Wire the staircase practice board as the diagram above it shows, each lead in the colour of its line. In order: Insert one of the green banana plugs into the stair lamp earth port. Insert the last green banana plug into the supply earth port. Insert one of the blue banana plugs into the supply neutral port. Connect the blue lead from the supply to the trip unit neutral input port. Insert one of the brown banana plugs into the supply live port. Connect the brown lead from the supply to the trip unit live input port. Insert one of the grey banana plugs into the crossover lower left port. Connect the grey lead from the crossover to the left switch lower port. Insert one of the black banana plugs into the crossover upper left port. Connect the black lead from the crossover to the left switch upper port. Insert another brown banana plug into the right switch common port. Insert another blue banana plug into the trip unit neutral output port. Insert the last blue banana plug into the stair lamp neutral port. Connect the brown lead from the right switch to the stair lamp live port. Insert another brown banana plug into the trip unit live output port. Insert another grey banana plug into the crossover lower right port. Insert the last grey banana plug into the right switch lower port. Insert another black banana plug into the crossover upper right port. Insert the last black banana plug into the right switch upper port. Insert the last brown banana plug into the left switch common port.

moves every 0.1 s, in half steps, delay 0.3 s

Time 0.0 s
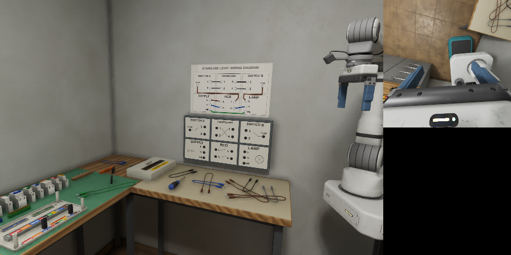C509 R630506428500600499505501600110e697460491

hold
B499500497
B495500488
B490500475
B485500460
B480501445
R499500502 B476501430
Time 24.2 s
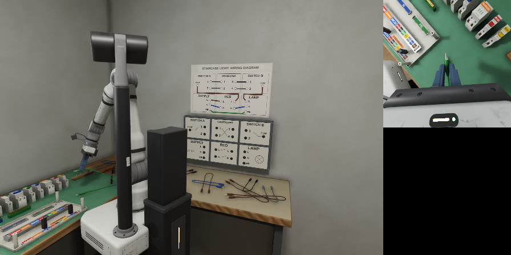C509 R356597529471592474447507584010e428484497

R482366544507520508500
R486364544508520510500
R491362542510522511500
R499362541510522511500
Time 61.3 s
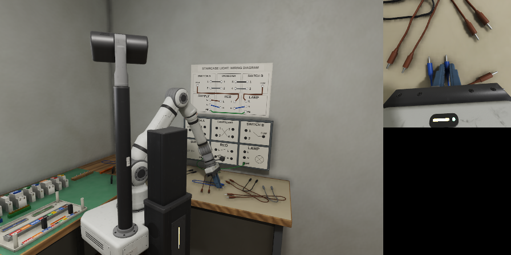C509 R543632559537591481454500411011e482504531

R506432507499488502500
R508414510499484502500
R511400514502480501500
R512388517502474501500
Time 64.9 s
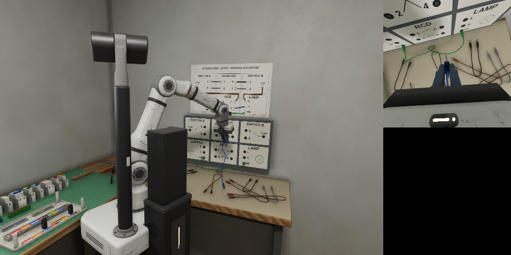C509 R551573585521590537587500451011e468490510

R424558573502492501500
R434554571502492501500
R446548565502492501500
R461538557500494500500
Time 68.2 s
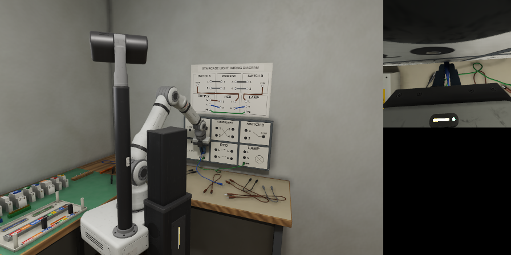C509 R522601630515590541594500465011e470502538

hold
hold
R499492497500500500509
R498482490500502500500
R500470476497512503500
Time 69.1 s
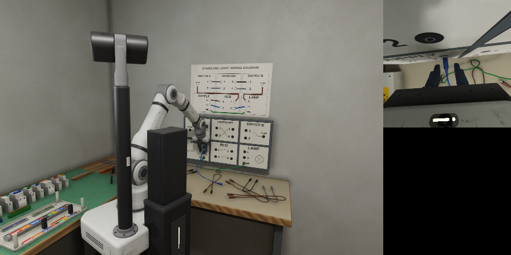C509 R522597626517590540591501459032e468499534

R533478418488576512500
R534496417489578510500
R537514416490578507500
R537534416490578502500
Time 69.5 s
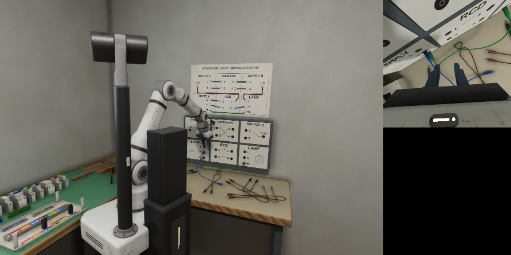C509 R528588610521595525564506424032e466495527

R533550418490578498500
R533568420493576492500
R534582423494574489500
R531590428497568488500
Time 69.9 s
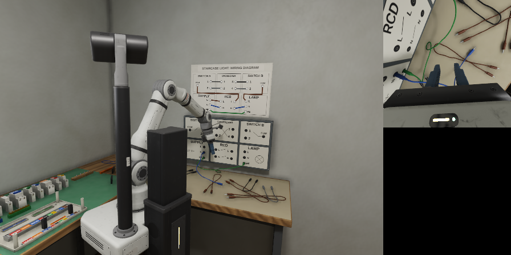C509 R535593592525597504510501401032e468494524

R524590438497558488500
R516580457498540490500
R511564472499526493500
R504544486500514496500
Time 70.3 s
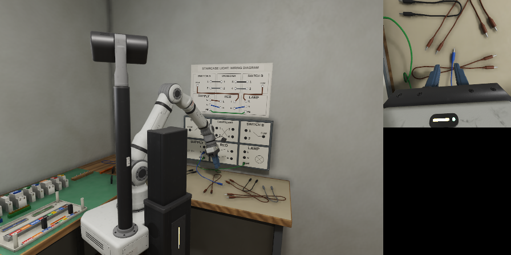C509 R543611576530594485458499409032e474499528

R502524496
R499510502
hold
hold
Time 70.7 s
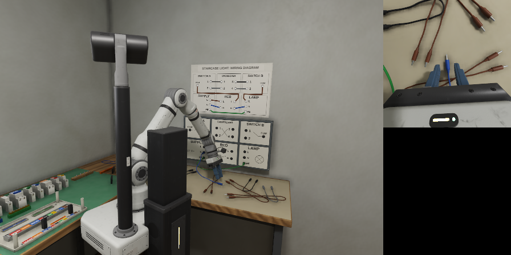C509 R545624570531593479443500418032e481504533

R500498500
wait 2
R500506500
R501512498499498502500
R501520498
R501524498500498500500
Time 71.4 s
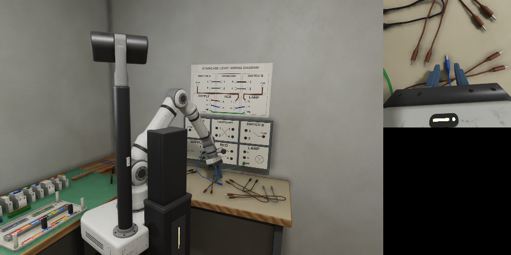C509 R545624570531593479443500418032e481505533

R501526498
R500524500
R500518500
R500512500
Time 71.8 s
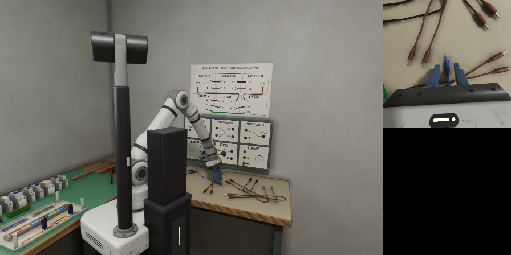C509 R545628570531593479444500417032e483506535

R500506500
hold
R500500500500500500469
hold
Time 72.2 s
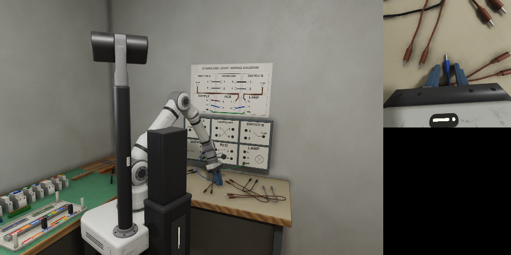C509 R545632570531593479445500417032e484508536

hold
hold
hold
hold
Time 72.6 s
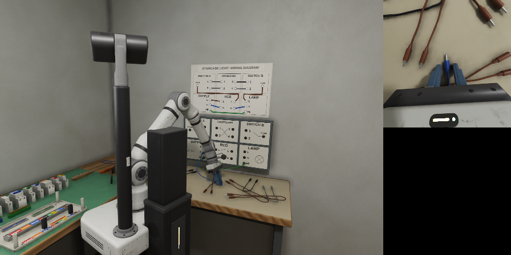C509 R545632570531593479445500417022e484508537

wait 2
R500492500
R499482502501498503500
R497470505501492503500
R497460512500484504500
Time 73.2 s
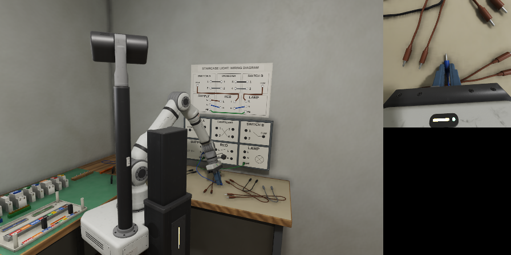C509 R545632570531593479445500417010e484508537

R495456524500468509500
R492458536501450512500
R489462548503434512500
R487468556505424513500
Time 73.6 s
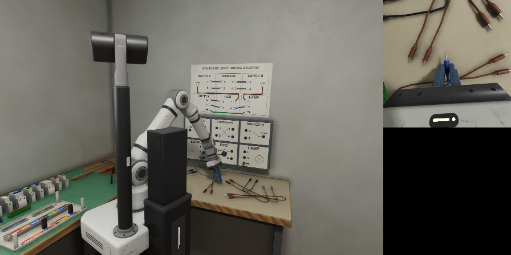C509 R545626571530594482450499413010e482505534

R487470560504420511500
R486470558506420507500
R486470558508418502500
R486468558510418498500
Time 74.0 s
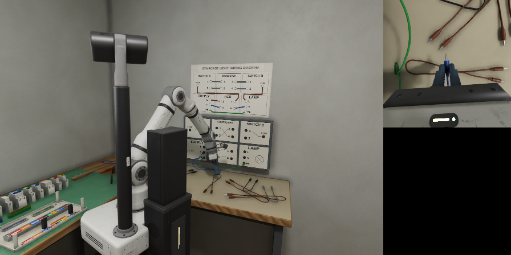C509 R542618581527596497495498400010e478501530

R486468558510418493500
R486470558510420489500
R491474558510430487500
R497480558510442489500
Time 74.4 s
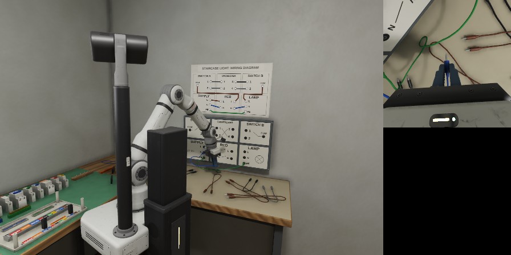C509 R539611594521596517553503415011e476500529

R502492552506460492500
R507500543503476493500
R508502530
R507504519
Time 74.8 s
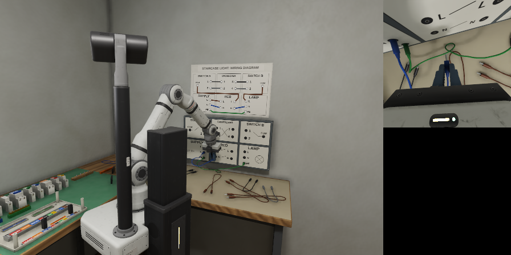C509 R537606607515593533589502454011e476500529

R504502511502500501500
hold
hold
hold
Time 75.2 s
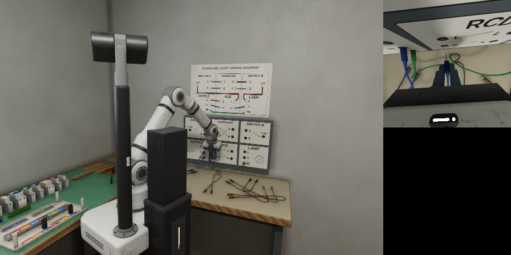C509 R539606614515592536593500463011e478503533

R501500503500498500500
R503502508
R505502513
R506502516501498498500
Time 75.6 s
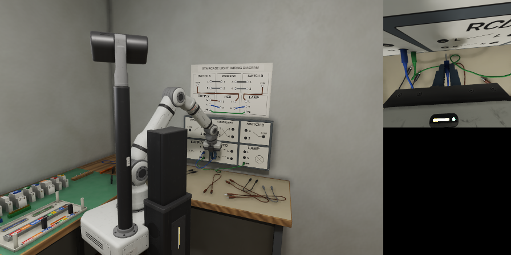C509 R539606614514592537593500463011e478503533

R505500518
R507500519
R508500517
R506500516
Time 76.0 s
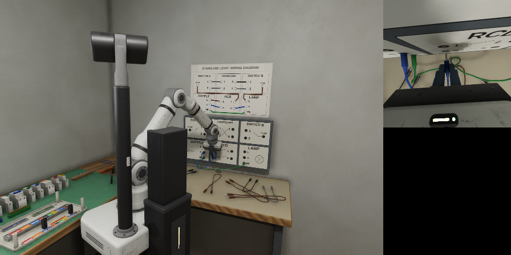C509 R540606617514592537594500465011e479504535

R509500519
R509500519
R510500522
R509500519
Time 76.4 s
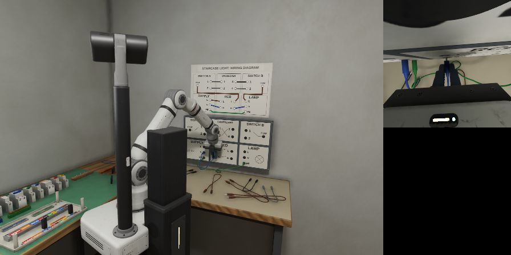C509 R541606620514592537594500465011e480506537

hold
hold
R505500509
R500502500503500497512
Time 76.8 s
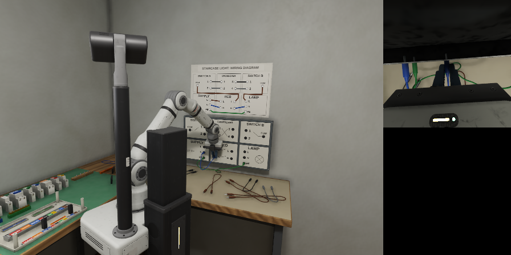C509 R541606622513592536594500465010e481507538

R499500497
hold
hold
hold
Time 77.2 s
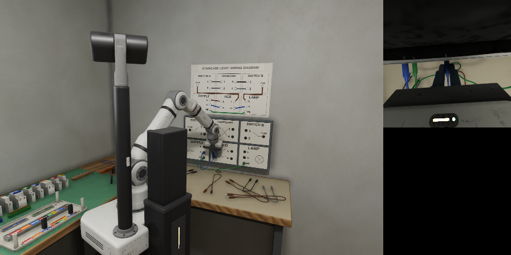C509 R541606622514592537594500465013e481507537

R500500500
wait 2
R499492497499500502509
R498484490499502502500
R494478480499512506500
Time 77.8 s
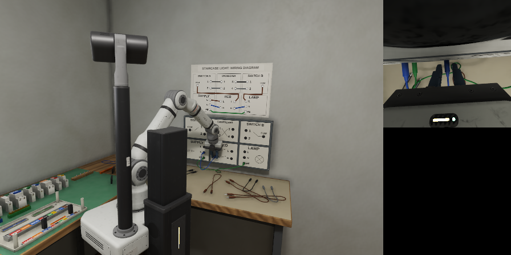C509 R541606621514592538594500465022e480506537

R489480466497526512500
R486488454495542520500
R484498444493558525500
R483508437489570528500
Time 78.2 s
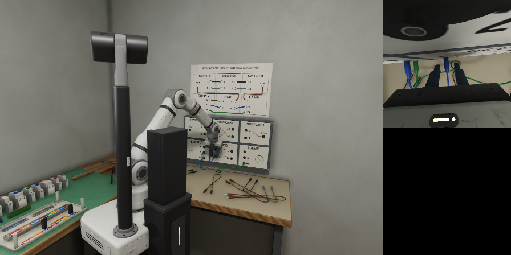C509 R541603619514592537592502461031e479505535

R483514437487576529500
R483516437486578526500
R484516435485580522500
R482516434484582519500
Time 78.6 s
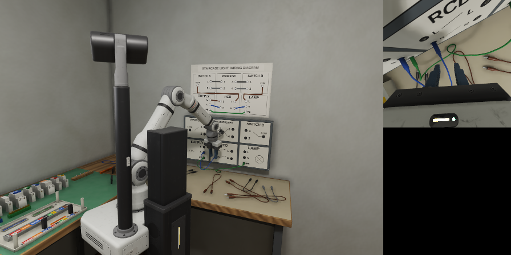C509 R537603607510596527567513427031e477501531

R481516436483582518500
R483516437482580516500
R484514435480580510500
R484514435477582507500
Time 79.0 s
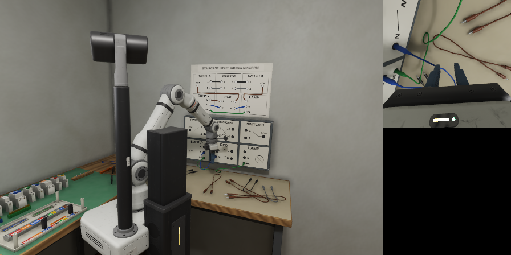C509 R534606593504599511511511401031e477500528

R483514437476582504500
R483514437476582500500
R484514435475582497500
R482512434474580495500
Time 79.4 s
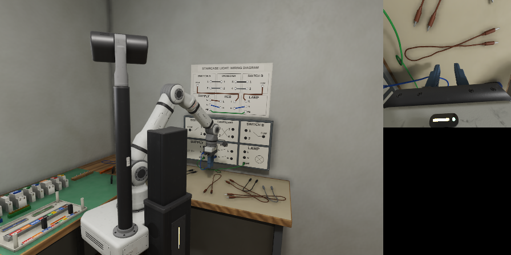C509 R530610579497600496452495413031e477499526

R483512437473578492500
R483512437470578488500
R483514437469578486500
R485518442472570485500
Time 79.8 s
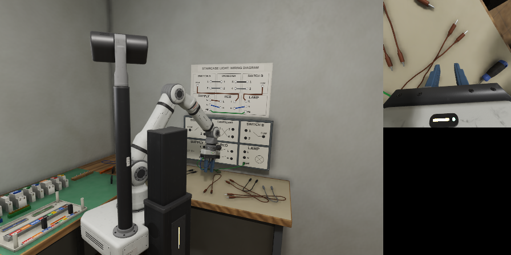C509 R527613565491598481410484459031e478499525

R486524449474560486500
R489530462479544488500
R493534477486528491500
R497528488
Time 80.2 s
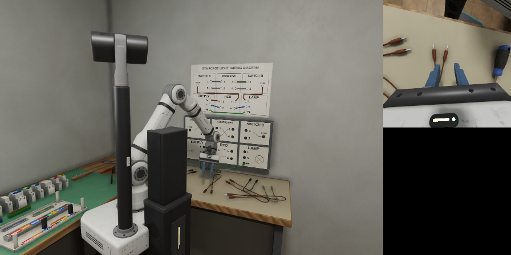C509 R523616551485593467402491517031e480499524

R499520497498504499500
R500510500
hold
R500500500
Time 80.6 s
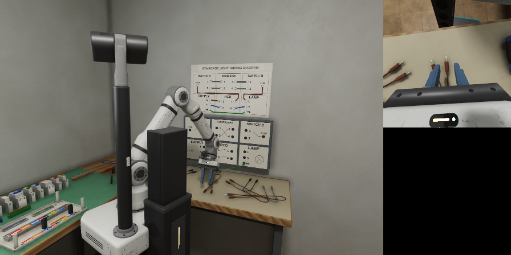C509 R522623545482590460408500540031e483502526

hold
hold
R500504500
R500512500503500499500
R503520499
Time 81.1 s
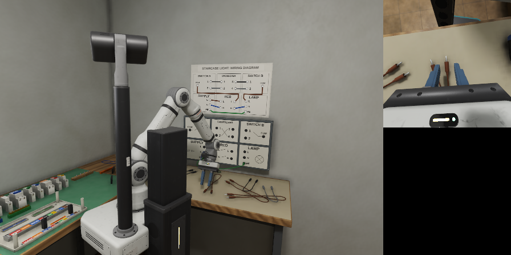C509 R522624545482590460409500541031e484503527

R503524499
R502526501
R500524500501500498500
R500516500
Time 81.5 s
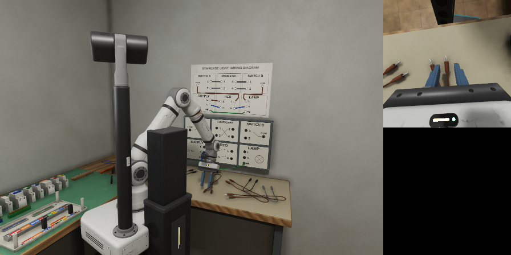C509 R522627545483591461409500541031e485504527

R500510500
hold
R500502500
R500500500500500500468
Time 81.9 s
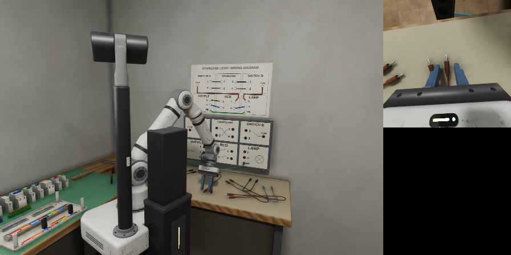C509 R522632545483591461409500541031e487506529

hold
hold
hold
hold
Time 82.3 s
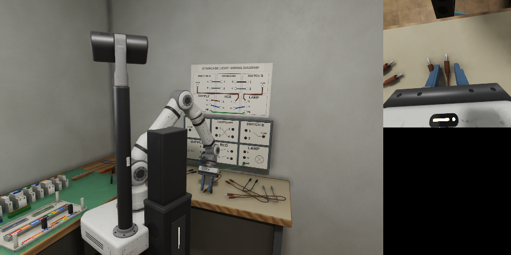C509 R522632545483591461409500541028e488506530

hold
hold
hold
R500492500
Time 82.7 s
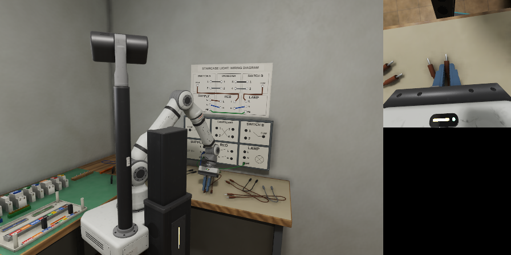C509 R522632545483591461409500541010e488506530

R502484501502500501500
R507470508504494500500
R516460518508488502500
R531458538514472502500
R551462557523456502500
R568468576530442501500
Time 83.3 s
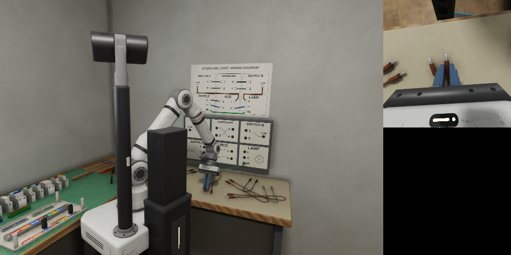C509 R523629546484591463408500539010e486504528

R575472585534434498500
R565470588530428496500
R552466583529426496500
R535462578524424496500
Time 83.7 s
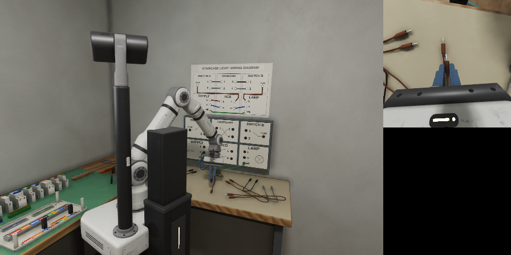C509 R533620557492596474401494508010e484503527

R518456570521422497500
R506452567518420495500
R500452566517420492500
R491456562515422492500
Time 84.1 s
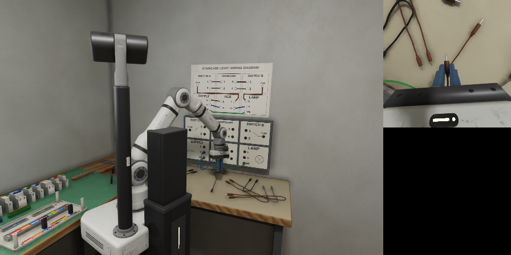C509 R545613576503600494411500454010e484503528

R481462555512422488500
R470470550511420485500
R459476545508420484500
R452480542507422481500
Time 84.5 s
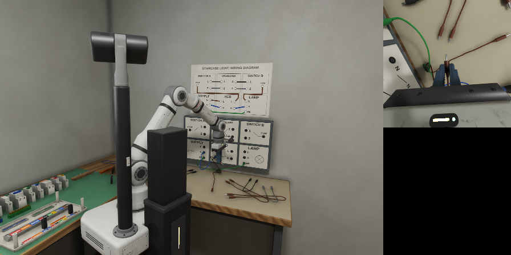C509 R545603590507599510453512412010e480501527

R450480541506424478500
R449480538505424476500
R451482539505422476500
R448482540504424473500
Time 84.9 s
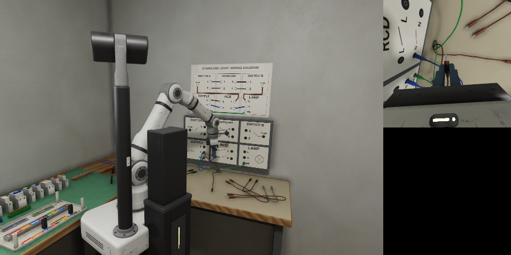C509 R536597600510597522513521403010e474497526

R450482541503426470500
R459486541502436472500
R472490542502448477500
R484498543500464485500
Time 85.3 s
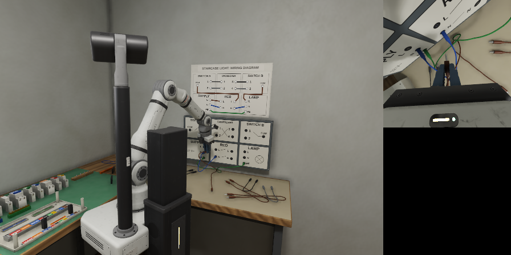C509 R525593609513594532567515427010e467494525

R497502540500480491500
R504504529500490496500
R506504516
R503502508
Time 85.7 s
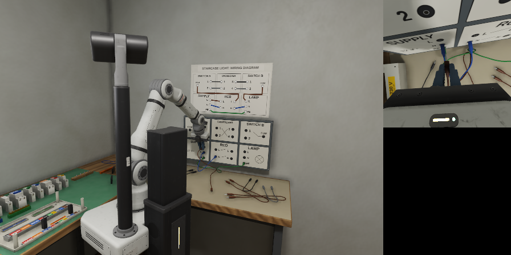C509 R518591618516591539591502460010e464494526

hold
hold
hold
R503500503
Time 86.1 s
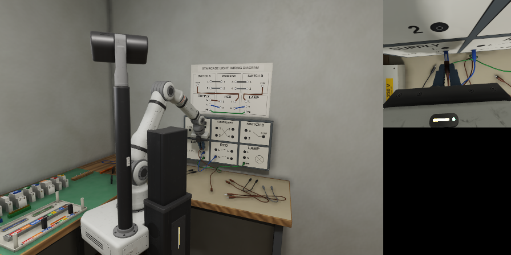C509 R519592623516590540593500464010e465496529

R504500511
R506502516
R509502519
R508500521
R508498521
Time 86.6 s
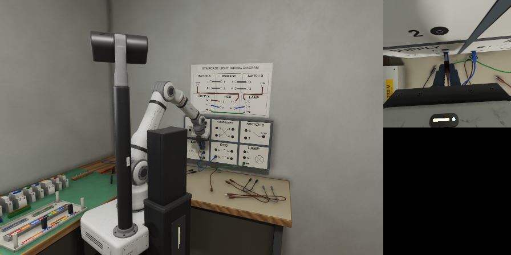C509 R519592624516590540593500464010e466496530

R511500523
R511500523
R512500526
R512500526
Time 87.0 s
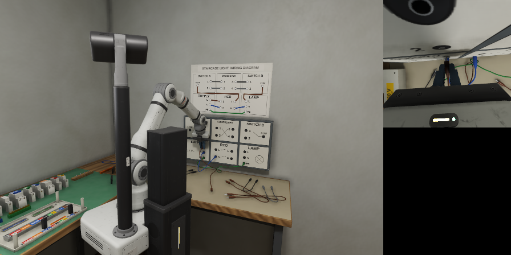C509 R521592628515591539593500464010e467498533

R509500518505502498500
hold
R509500518
hold
